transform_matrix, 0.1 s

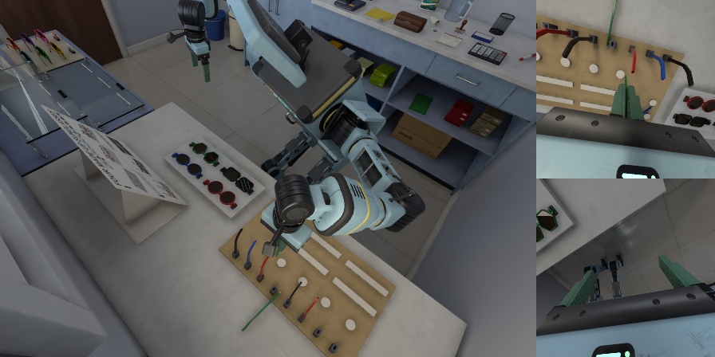R 401 -278 204, 0 0 -100, 0 -100 0, 110. L 503 465 157, 5 1 -100, 29 -96 0, 4. Base. Camera 702 662 793, -35 -49 -80, -85 52 6
right matrix: 1.000 0.000 0.000 0.401 0.000 -1.000 0.000 -0.278 0.000 0.000 -1.000 0.204; gripper: 0.110
left matrix: 0.957 0.288 0.048 0.503 0.287 -0.958 0.013 0.465 0.049 0.002 -0.999 0.157; gripper: 0.004
base: 0.000 0.000 0.000

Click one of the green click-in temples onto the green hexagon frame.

left matrix: 0.957 0.287 0.033 0.498 0.287 -0.958 0.004 0.413 0.033 0.005 -0.999 0.156; gripper: 0.000
